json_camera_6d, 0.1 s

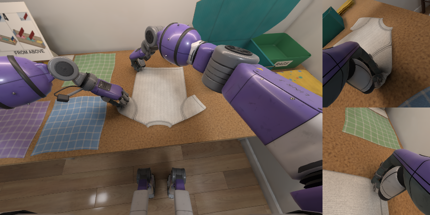R -118 -206 595, 0 47 88, -90 -38 20, 0, tips 17 51 116, 21 57 122, 4 58 122, -12 63 122. L -192 -11 492, 0 47 88, -100 0 0, 0, tips 16 -46 119, 21 -59 123, 4 -60 122, -12 -63 121. Base. Head 0 62. Camera 443, 0 -47 -88
{"right": {"position": [-0.118, -0.206, 0.595], "rotation": [-0.430, 0.797, -0.423, -0.903, -0.379, 0.203], "gripper": 0.000, "thumb": [0.017, 0.051, 0.116], "index": [0.021, 0.057, 0.122], "middle": [0.004, 0.058, 0.122], "ring": [-0.012, 0.063, 0.122]}, "left": {"position": [-0.192, -0.011, 0.492], "rotation": [0.001, 0.883, -0.470, -1.000, 0.002, 0.002], "gripper": 0.000, "thumb": [0.016, -0.046, 0.119], "index": [0.021, -0.059, 0.123], "middle": [0.004, -0.060, 0.122], "ring": [-0.012, -0.063, 0.121]}, "base": [0.000, 0.000, 0.000], "head": [0.000, 1.083]}

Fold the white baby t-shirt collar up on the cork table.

{"right": {"position": [-0.115, -0.205, 0.595], "rotation": [-0.431, 0.797, -0.424, -0.902, -0.380, 0.203], "gripper": 0.000, "thumb": [0.020, 0.069, 0.107], "index": [0.020, 0.041, 0.116], "middle": [0.005, 0.051, 0.121], "ring": [-0.012, 0.059, 0.122]}, "left": {"position": [-0.190, -0.011, 0.492], "rotation": [0.001, 0.883, -0.469, -1.000, 0.001, 0.001], "gripper": 0.000, "thumb": [0.019, -0.068, 0.106], "index": [0.020, -0.040, 0.116], "middle": [0.005, -0.053, 0.120], "ring": [-0.012, -0.059, 0.121]}, "base": [0.000, 0.000, 0.000], "head": [0.001, 1.083]}
